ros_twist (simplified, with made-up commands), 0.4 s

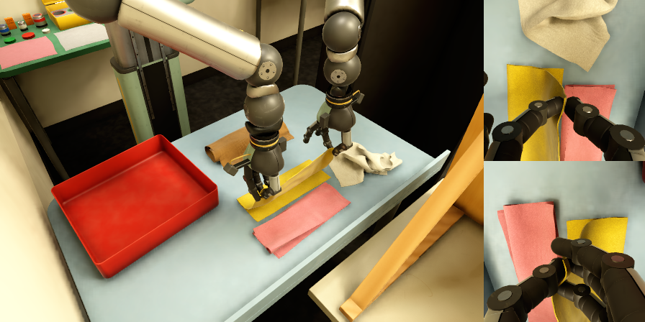R 605 -38 111, 6 0 -100, -100 1 -6, 0, tips 0 -5 145, 23 -2 145, 0 10 150, -23 -3 144. L 607 196 117, 7 7 -100, 100 0 7, 0, tips 0 8 146, 23 -77 145, 0 -6 148, -23 -78 145. Base. Camera 984 -375 714, -58 41 -70, 60 80 -2

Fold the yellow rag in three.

right_twist: {linear: {x: 0.001, y: 0.000, z: -0.001}, angular: {x: 0.00, y: 0.00, z: 0.00}}
right_gripper: {position: 0.000}
right_thumb: {thumb_x: 0.000, thumb_y: 0.000, thumb_z: 0.000}
right_index: {index_x: 0.000, index_y: 0.000, index_z: 0.000}
right_middle: {middle_x: 0.000, middle_y: 0.000, middle_z: 0.000}
right_ring: {ring_x: 0.000, ring_y: 0.000, ring_z: 0.000}
left_twist: {linear: {x: 0.002, y: 0.000, z: 0.000}, angular: {x: 0.00, y: 0.00, z: 0.00}}
left_gripper: {position: 0.000}
left_thumb: {thumb_x: 0.000, thumb_y: 0.000, thumb_z: 0.000}
left_index: {index_x: 0.000, index_y: 0.000, index_z: 0.000}
left_middle: {middle_x: 0.000, middle_y: 0.000, middle_z: 0.000}
left_ring: {ring_x: 0.000, ring_y: 0.000, ring_z: 0.000}
cmd_vel: {linear: {x: 0.000, y: 0.000}, angular: {z: 0.000}}
